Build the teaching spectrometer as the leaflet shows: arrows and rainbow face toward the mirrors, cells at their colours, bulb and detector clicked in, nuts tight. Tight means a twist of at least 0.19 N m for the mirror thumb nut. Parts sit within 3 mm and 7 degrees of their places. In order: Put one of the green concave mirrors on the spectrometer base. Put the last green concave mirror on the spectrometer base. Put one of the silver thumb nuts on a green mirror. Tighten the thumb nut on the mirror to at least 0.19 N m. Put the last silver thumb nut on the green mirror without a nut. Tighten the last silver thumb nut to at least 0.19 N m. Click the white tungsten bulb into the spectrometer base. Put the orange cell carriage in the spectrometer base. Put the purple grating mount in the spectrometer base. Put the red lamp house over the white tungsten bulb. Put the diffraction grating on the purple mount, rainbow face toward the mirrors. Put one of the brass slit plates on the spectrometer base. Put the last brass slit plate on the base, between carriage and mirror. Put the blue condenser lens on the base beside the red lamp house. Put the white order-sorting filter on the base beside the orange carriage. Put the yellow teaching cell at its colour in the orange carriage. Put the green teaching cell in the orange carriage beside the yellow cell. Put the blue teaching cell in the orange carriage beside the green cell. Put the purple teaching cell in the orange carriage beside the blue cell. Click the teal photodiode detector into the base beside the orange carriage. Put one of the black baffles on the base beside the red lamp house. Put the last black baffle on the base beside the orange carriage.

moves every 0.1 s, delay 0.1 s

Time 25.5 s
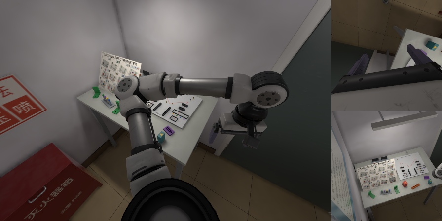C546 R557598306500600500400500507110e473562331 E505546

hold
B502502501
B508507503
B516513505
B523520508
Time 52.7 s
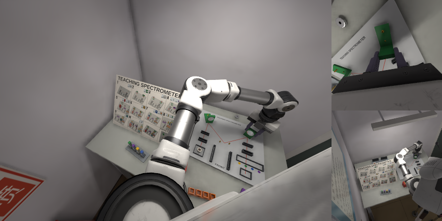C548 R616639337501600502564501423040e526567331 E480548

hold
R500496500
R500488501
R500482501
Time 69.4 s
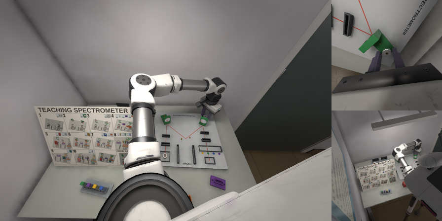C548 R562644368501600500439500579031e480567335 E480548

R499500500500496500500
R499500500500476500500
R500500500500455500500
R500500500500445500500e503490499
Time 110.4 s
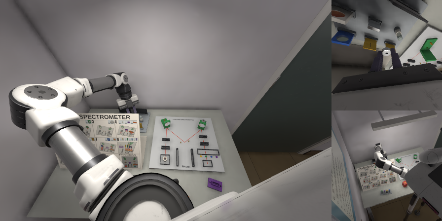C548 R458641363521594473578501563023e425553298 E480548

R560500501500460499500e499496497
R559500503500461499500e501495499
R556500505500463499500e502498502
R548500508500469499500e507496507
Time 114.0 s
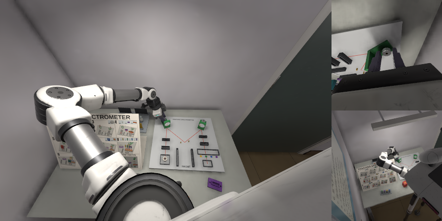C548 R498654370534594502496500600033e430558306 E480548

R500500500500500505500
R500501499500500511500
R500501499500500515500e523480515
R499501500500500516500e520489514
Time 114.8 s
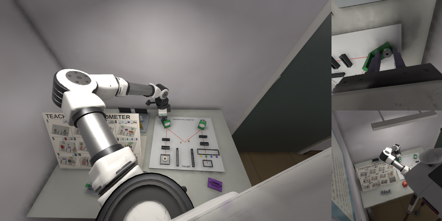C548 R498655370502600500496500600033e443551315 E480548

hold
R500500500500500500481
hold
hold
hold
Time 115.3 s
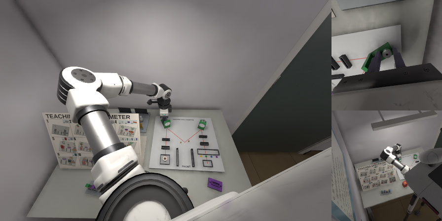C548 R498655370500600501496499600033e443551315 E480548

hold
hold
hold
hold
R500500500500522500500
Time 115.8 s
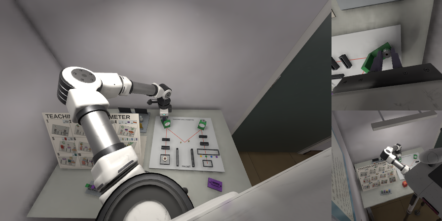C548 R498655370500600501496499600023e443551315 E480548

R500500500500545500500
R500500500500554500500
R500500500500554500500
R500500500500554500500
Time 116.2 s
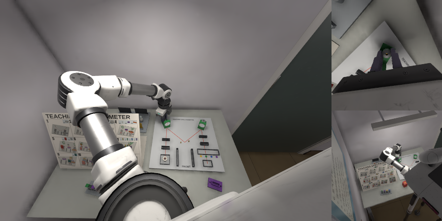C548 R498655370500600501564500577023e441554315 E480548

R501500500500555500500
R501500500500555500500
R501500500500554500500
R501500500500554500500
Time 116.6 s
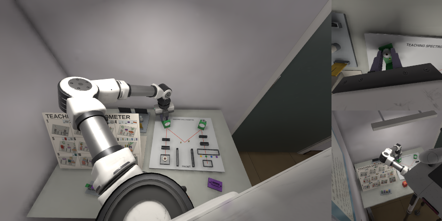C548 R498655371500600501600500506023e439558314 E480548

R501500499500555500500
R501500499500555501500
R501500499500555501500
R501500499500554500500
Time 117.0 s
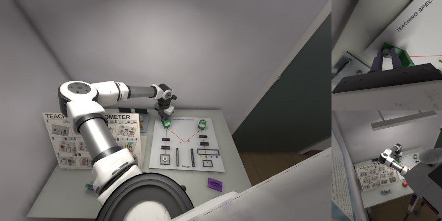C548 R498655370500600501572501431023e438561314 E480548

R501500499500554500500
R501500499499555500500
R500500499499555500500
R500500499500554500500
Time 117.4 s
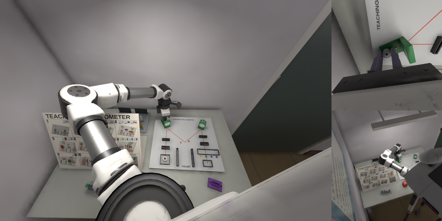C548 R498655370500600501499501400023e436564314 E480548

R500500499500554500500
R500500499499555500500
R500500499500555500500
R500500499500554500500
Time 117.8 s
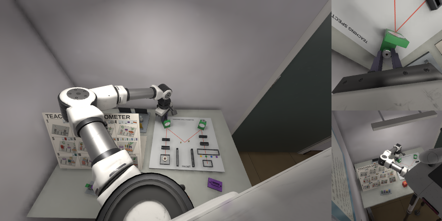C548 R498655370500600501426501432023e435566313 E480548

R500500499499554501500
R500500499500555500500
R500500500500555500500
R500500500500554501500
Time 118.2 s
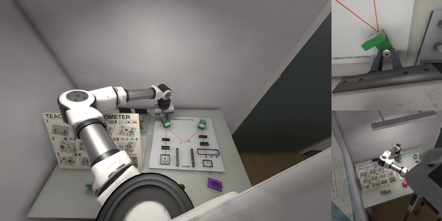C548 R498655370500600501400500507023e435568313 E480548

R500500500500551501500
R500500500500532500500
R500500500500511500500
hold
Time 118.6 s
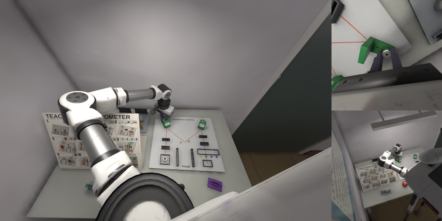C548 R498655370500600501415500553023e434568313 E480548

hold
R501500499500500500510
R501500499500500500508
hold
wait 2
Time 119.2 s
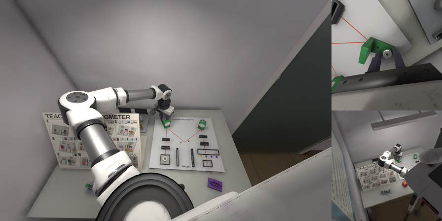C548 R498655370500600501415500553031e434568313 E480548

R499500501
R499500501500487500500
R500499500500465500500
R500499500500449500500
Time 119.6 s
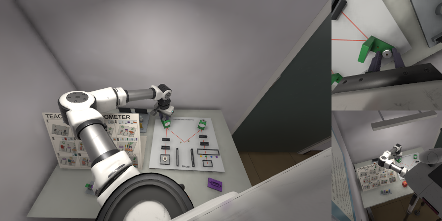C548 R498655370500600501405500531031e435568313 E480548

R500500500500444500500
R500500500500443500500
R500500500500443500500
R500500500500443500500
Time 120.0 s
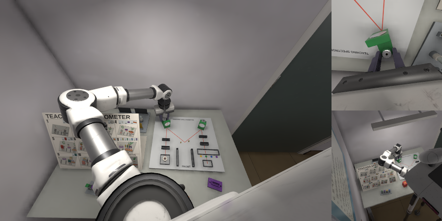C548 R498655370499600501414500449031e435566313 E480548

R500500500500443500500
R500500500500443499500
R500500501500443499500
R500500500500443500500
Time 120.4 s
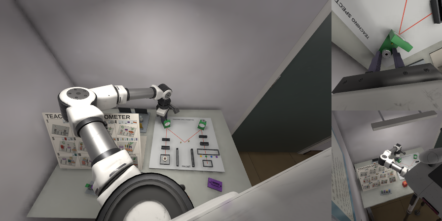C548 R498655370500600500482500402031e436565313 E480548

R500499500500443500500
R500500500500443500500
R500500500500443500500
R500500500500443500500
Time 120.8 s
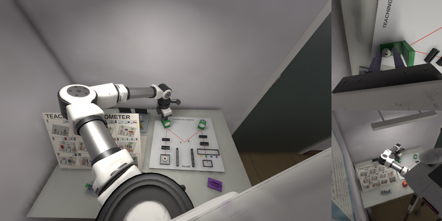C548 R498655370500600500562500422031e437563314 E480548

R500499500501443500500
R500500500500443500500
R500500500500443500500
R500500500500443500500
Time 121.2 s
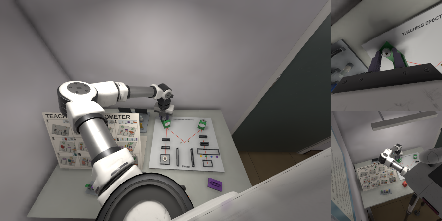C548 R498655370500600500600500496031e438560314 E480548

R500500500500443500500
R500500500500443500500
R500500500500443500500
R500500500500443500500
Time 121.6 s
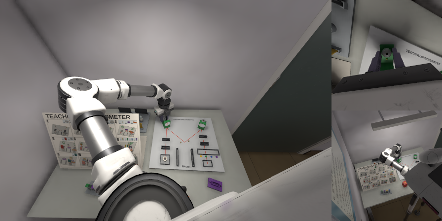C548 R498655370500600500569500573031e440556314 E480548

R500500500500443500500e508487502
R500500500500443500500
R500499500500443500500
R500500500500455500483
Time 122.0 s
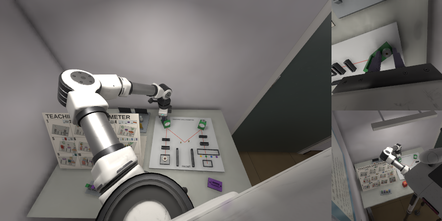C548 R498655370500600500490500599031e443551315 E480548

R500500500500478500500
hold
hold
hold
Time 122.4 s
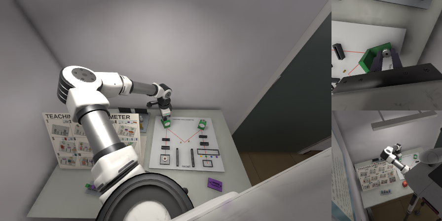C548 R498655370500600501471499596024e444550315 E480548

hold
R500500500500513500500
R500500500500536500500
R500500500500552500500
R500500499500557500500
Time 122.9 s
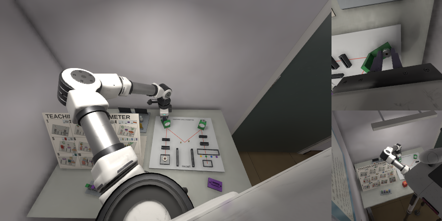C548 R498655370500600500516500599024e442553315 E480548

R500500499500557500500
R500500499500557500500
R500500499500558500500
R500500499500558500500
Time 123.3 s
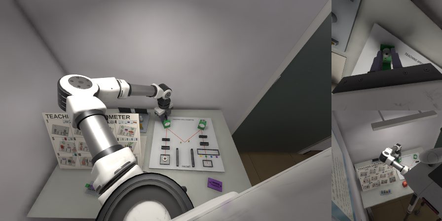C548 R498655370500600501585500552024e440557314 E480548

R500500499500558500500
R500500499500558501500
R500500499500557501500
R500500499500557500500
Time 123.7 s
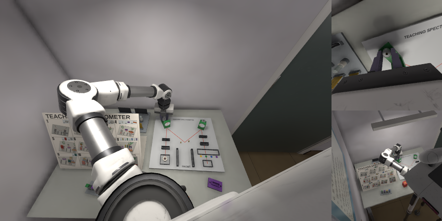C548 R498655370500600501595501469024e438560314 E480548

R500500499499558500500
R500500499499558501500
R500500499500558500500
R500500499500558500500
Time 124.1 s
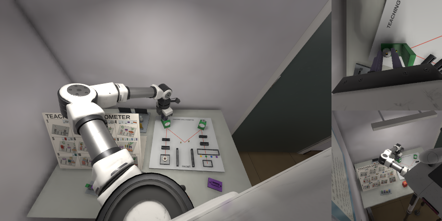C548 R498655370500600501538501407024e436563313 E480548

R500500499500557500500
R500500500499557500500
R500500500499558501500
R500500500500558500500
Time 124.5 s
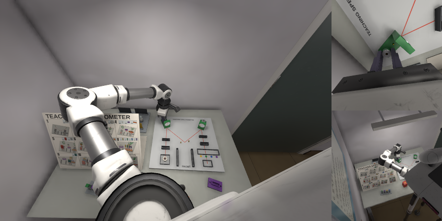C548 R498655370500600500454500411024e436565313 E480548

R500500500500558500500
R500500500500558500500
R500500500500557500500
R500500500500557500500
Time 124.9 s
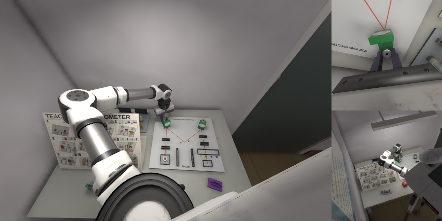C548 R498655370500600500403500477024e435567313 E480548

R500500500500558500500
R501500500500558501500
R501500500500545500500
R501500500500522500500
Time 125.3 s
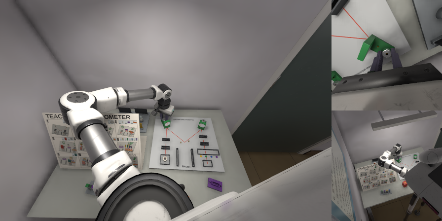C548 R498655370500600500416500553024e435569313 E480548

hold
hold
R500500500500500500510
R501500500500500500507
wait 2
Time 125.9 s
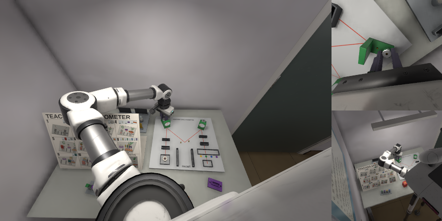C548 R498655370500600500418499558024e435569313 E480548

hold
hold
R499500500500496500500
R499500500500476500500
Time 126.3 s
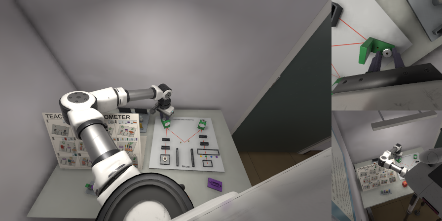C548 R498655370500600500418500557031e435569313 E480548

R500500500500454500500
R500500500500444500500
R500500500500443500500
R500500500500442500500
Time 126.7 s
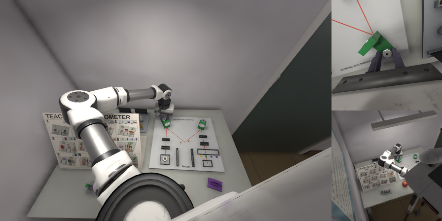C548 R498655370500600500400500494031e435568313 E480548

R500500500500442500500
R500500500500442500500
R500500500500443500500
R500500500501443500500
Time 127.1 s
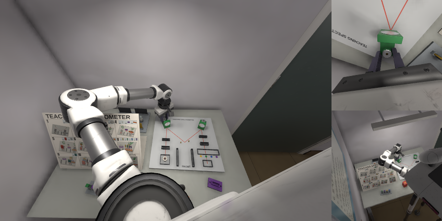C548 R498655370500600500440500420031e436566314 E480548

R499500500501442500500
R500500500500442500500
R500500500500443500500
R500500500500443500500
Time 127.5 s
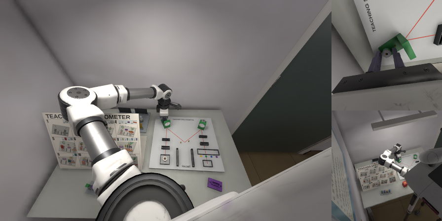C548 R498655370499600500522500402031e437564314 E480548

R500500499500442500500
R500500500501442500500
R500500500501443500500
R500500500500443500500
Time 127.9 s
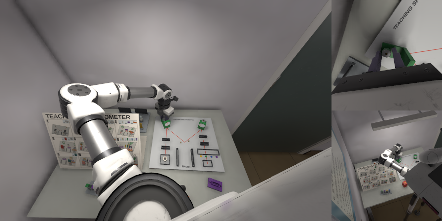C548 R498655370499600501588501453031e438561314 E480548

R500500500500442499500
R500500500500442500500e504490501
R500499500500442500500
R500500500500443500500
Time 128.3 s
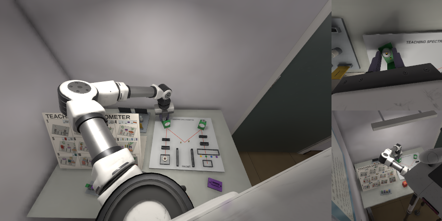C548 R498655370500600500593500537031e439558315 E480548

R500500500500443500500
R500500500500442500500
R500500500500442500500
R500500500500443500500
